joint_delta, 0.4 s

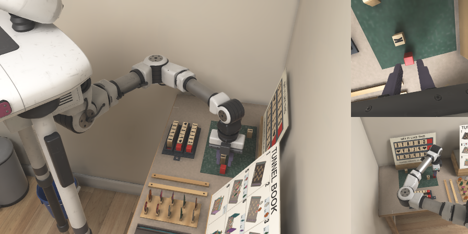R joints -16 87 88 109 92 94 52, 612 -297 61, 0 1 -100, 58 -81 -1, 28. Torso joints 626. Base. Camera -41 -838 966, 48 59 -65, 78 -63 0

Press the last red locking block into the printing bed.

R498494509502509493500500 B500500500
